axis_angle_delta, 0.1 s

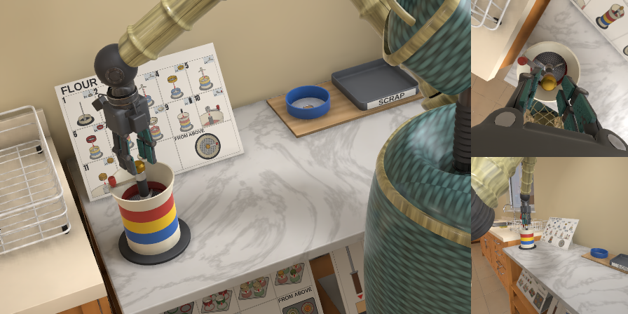R 780 -28 239, 1 0 -100, -24 -97 0, 40. Camera -258 927 1208, 51 -63 -58, -82 -56 -11

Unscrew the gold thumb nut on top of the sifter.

position: 0.1 0.0 -0.1; rotation: 0.00 -0.01 -1.00 26.7
